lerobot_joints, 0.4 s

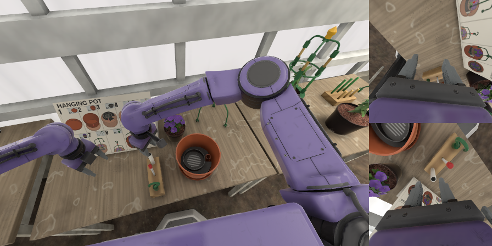R joints 108 0 65 91 -49 -78 49, 418 82 191, 0 0 -100, -82 57 0, 42. L joints 126 75 37 125 -64 -79 -56, 392 288 168, -3 -12 -99, 84 -54 4, 62. Torso joints 756. Base. Head -10 54. Camera 122 -11 743, 58 -10 -81, -17 -99 0
{"right_j1.pos": 107.9, "right_j2.pos": 0.4, "right_j3.pos": 64.7, "right_j4.pos": 91.1, "right_j5.pos": -49.0, "right_j6.pos": -77.7, "right_j7.pos": 48.9, "right_grip.pos": 45, "left_j1.pos": 126.5, "left_j2.pos": 74.5, "left_j3.pos": 36.9, "left_j4.pos": 125.2, "left_j5.pos": -64.1, "left_j6.pos": -78.7, "left_j7.pos": -56.2, "left_grip.pos": 66, "t1.pos": 756.1, "forward.pos": 0.0, "left.pos": 0.0, "turn_left.pos": 0.0, "pan.pos": -9.9, "tilt.pos": 54.0}

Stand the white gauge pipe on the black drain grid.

{"right_j1.pos": 108.2, "right_j2.pos": -1.3, "right_j3.pos": 64.8, "right_j4.pos": 90.4, "right_j5.pos": -48.7, "right_j6.pos": -77.2, "right_j7.pos": 50.2, "right_grip.pos": 45, "left_j1.pos": 126.4, "left_j2.pos": 74.6, "left_j3.pos": 36.8, "left_j4.pos": 125.0, "left_j5.pos": -64.2, "left_j6.pos": -78.8, "left_j7.pos": -56.2, "left_grip.pos": 66, "t1.pos": 756.1, "forward.pos": 0.1, "left.pos": 0.0, "turn_left.pos": 0.0, "pan.pos": -9.8, "tilt.pos": 53.9}
